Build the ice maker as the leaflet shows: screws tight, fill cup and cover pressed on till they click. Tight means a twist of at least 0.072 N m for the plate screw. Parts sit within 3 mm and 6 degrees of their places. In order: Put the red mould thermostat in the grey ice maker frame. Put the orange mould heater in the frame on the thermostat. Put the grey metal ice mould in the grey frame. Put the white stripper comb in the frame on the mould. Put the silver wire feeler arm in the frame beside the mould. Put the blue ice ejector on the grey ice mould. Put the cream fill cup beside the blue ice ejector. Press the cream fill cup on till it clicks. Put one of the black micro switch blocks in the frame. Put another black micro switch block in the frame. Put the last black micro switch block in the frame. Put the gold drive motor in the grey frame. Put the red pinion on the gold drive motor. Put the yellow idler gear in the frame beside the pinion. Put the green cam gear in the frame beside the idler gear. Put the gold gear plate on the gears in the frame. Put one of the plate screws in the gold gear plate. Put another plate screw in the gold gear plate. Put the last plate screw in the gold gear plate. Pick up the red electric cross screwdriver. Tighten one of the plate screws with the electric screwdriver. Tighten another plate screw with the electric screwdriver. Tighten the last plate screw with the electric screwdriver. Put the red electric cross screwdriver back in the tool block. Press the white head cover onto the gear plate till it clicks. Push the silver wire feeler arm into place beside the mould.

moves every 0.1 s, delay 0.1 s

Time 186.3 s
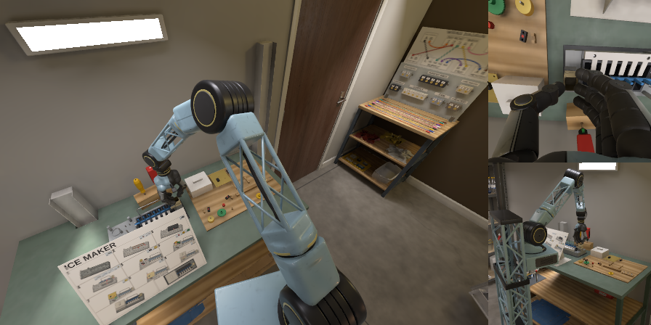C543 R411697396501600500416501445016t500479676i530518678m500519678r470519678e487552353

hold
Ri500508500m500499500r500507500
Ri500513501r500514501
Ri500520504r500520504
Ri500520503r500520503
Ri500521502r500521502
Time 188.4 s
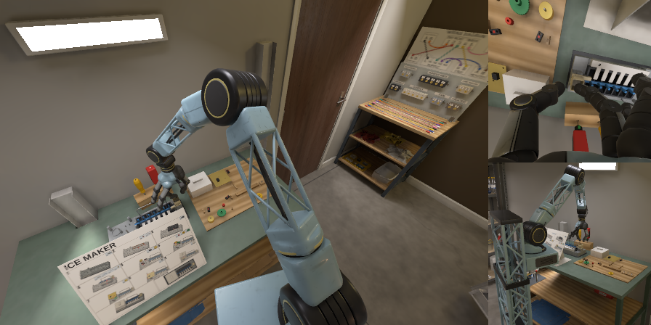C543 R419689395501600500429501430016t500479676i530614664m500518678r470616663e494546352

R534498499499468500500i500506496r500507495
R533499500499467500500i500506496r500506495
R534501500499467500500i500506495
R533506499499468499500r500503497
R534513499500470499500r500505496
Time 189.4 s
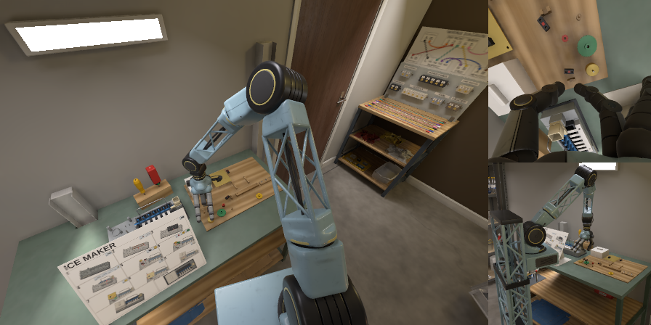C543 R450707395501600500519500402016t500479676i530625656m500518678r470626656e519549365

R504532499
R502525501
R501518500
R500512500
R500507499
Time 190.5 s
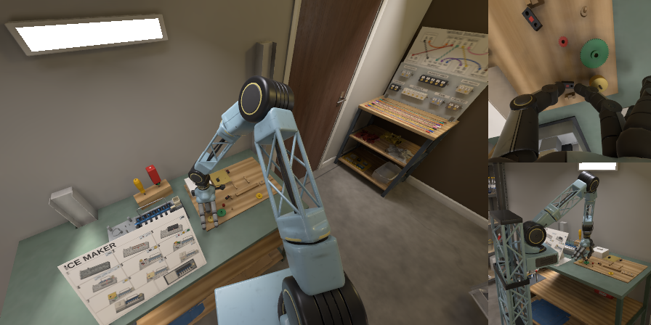C543 R451720394501600500520499402016t500479676i530625656m500518678r470625657e514557370

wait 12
R498503500500501501500r500503497
R496506501
R497506501
R499504500r500503497
R500502500
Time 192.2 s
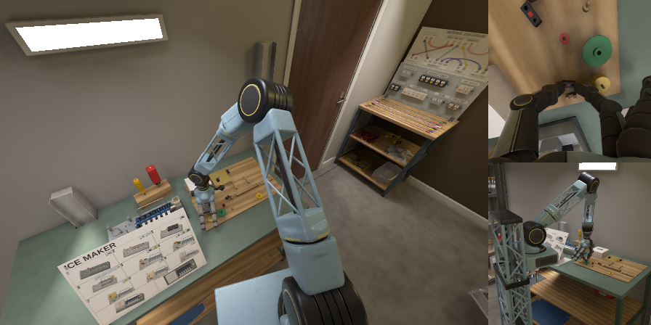C543 R450721395500600500520499402016t500479676i530625656m500518678r470626656e513558371

hold
hold
hold
Rt500508499m500496500
hold
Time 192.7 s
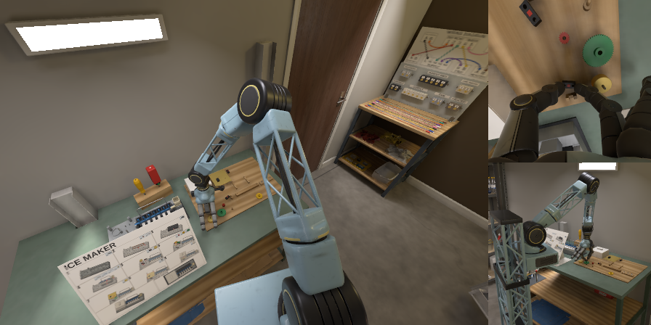C543 R450722395500600500520500402016t500479676i530625656m500518678r470627655e513559371

Rt500508499
Rt500506499m500495500
hold
Rt500505500m500495500
Rt500507499m500494499
Rt500509498m500492498
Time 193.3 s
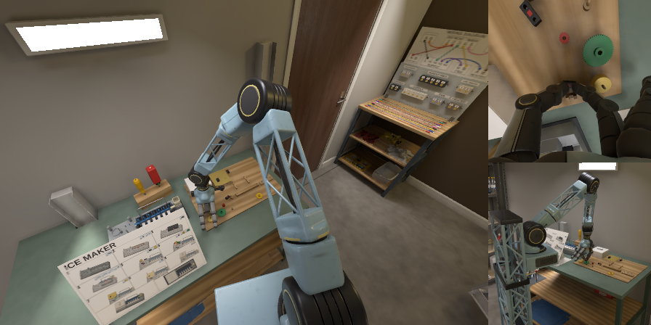C543 R450722395500600500520500402004t500487676i530625656m500515680r470627655e513559371

Rt500510497m500492497
Rt500510496
Rt500510494
hold
hold
R500494499
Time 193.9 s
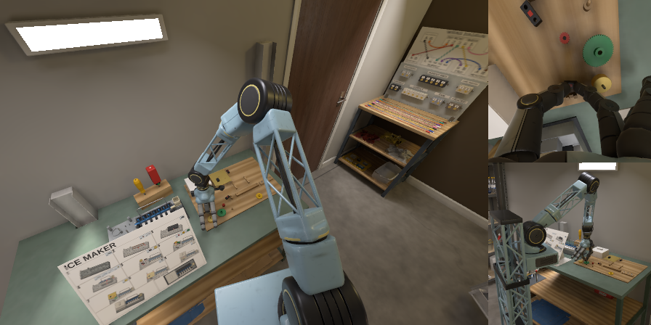C543 R450722395500600500520500402004t500490675i530625656m500517681r470627655e513558371

R500485499
R498471499
R494460499500501501500
R485449498500503500500
R475445497500506500500
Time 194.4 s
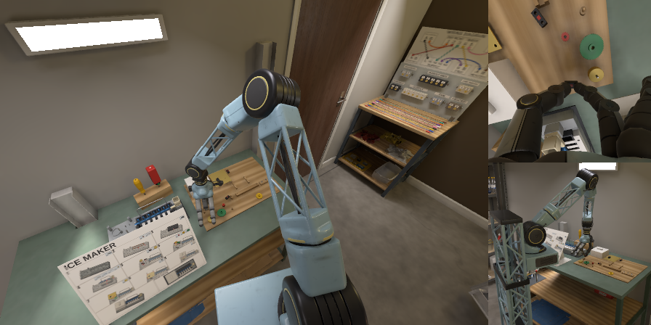C543 R449709394499600500519500402004t500491674i530625656m500518681r470627655e517552367

R461452495499509500500
R452464493498512500500
R451478493498512500500
R458489494499512500500
R470496495499509500500
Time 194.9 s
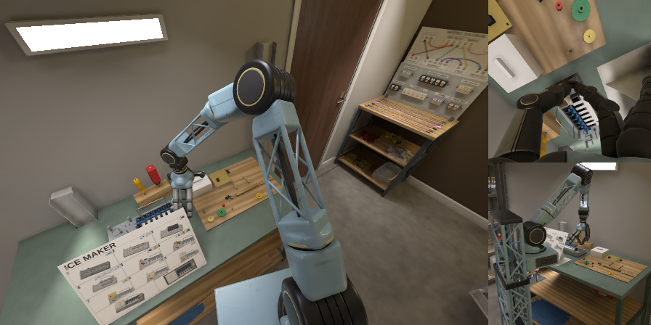C543 R429690392500600498502498400004t500491674i530625656m500518681r470627655e512545359

R479499497499507500500
R478500497499507500500
R471500495500510501500
R458500490500514501500
R449500485499518500500
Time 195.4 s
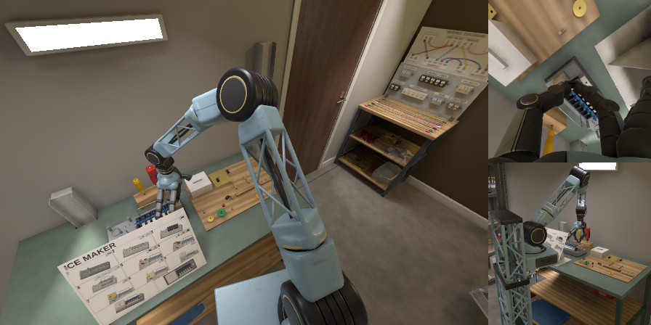C543 R414689389499600497485497401004t500491674i530625656m500518681r470627655e501549359

R442500479498522500500
R439501473498524501500
R442500469499523502500
R447499467499522502500
R458500469499518502500
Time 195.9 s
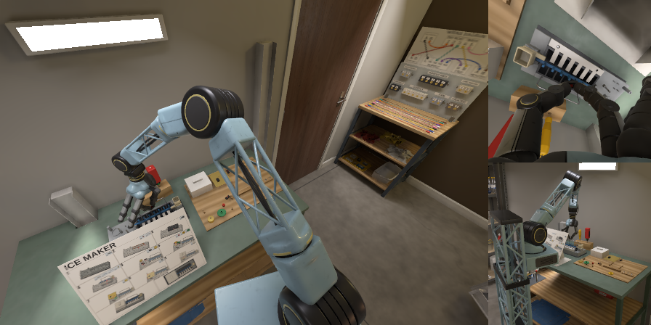C543 R386690377497600494449494414004t500491674i530625656m500518681r470627655e481556353

R467500474499514501500
R479500481500510501500
R484499485500507501500
R484501484500507501500
R478502479499509501500
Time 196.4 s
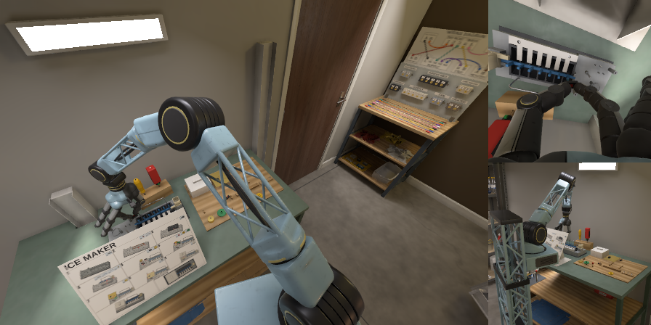C543 R370690365495600494431492428004t500491674i530625656m500518681r470627655e468558344

R470507471499511501500
R465512466499512502500
R467519467500511501500
R473525474500509501500
R483528483500505501500
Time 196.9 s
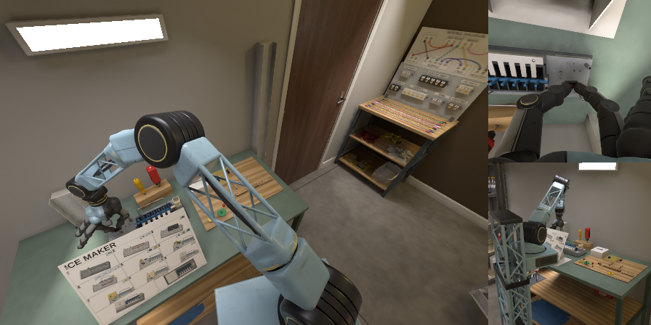C543 R355697350493600494419491443004t500491674i530625656m500518681r470627655e456565336

R491527491500503501500
R497521497
R499516499
R500510500
R501506500
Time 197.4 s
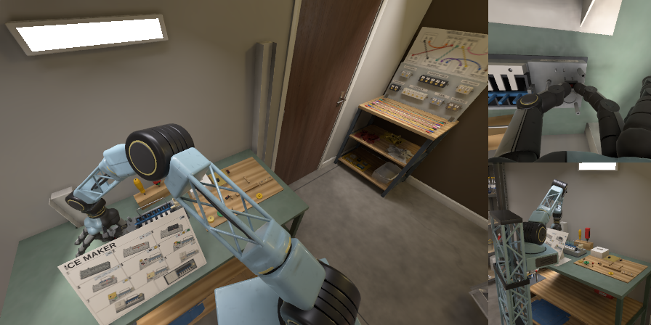C543 R353707348492600494417490445004t500491674i530625656m500518681r470627655e451571335

hold
hold
R500500500
hold
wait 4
R502501501498500501500
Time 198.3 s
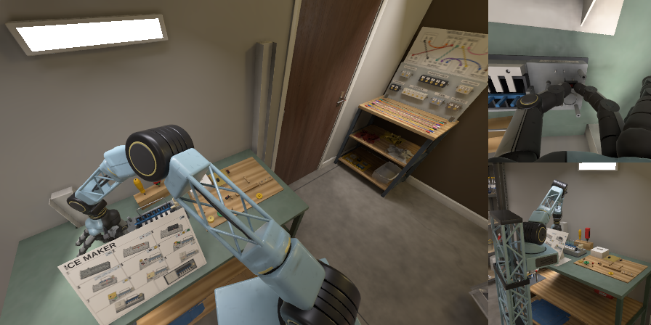C543 R352708348492600495417490445004t500491674i530625656m500518681r470627655e451572335

R504503501496499502500
R505504502
hold
R500501500
hold
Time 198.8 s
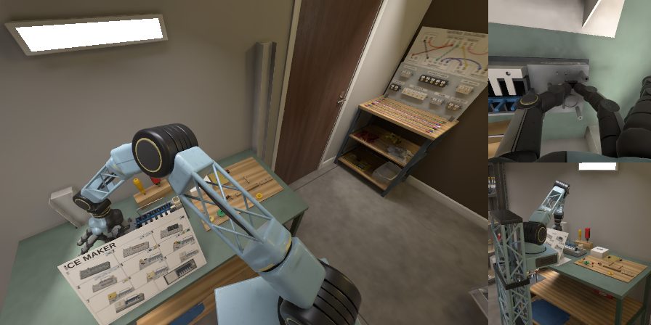C543 R354709348490599491418487445004t500491674i530625656m500518681r470627655e453572339

hold
hold
hold
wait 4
R500500499499500499500
R500502499
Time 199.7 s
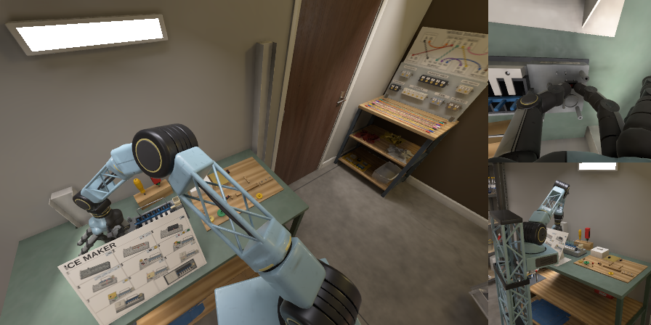C543 R353710348490599491418487445004t500491674i530625656m500518681r470627655e452573339

R500504500
R500504500500500499500
R500504500
R500504500
R501504500
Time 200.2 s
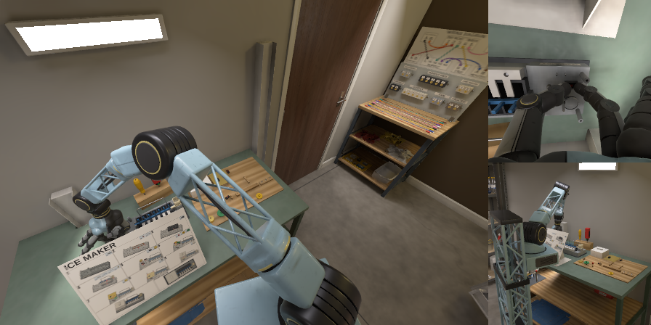C543 R353712348492599490418488445004t500491674i530625656m500518681r470627655e451575339

R501502500
hold
R500501500
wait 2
Rt500498501m500505500
Rt500496502m500504500
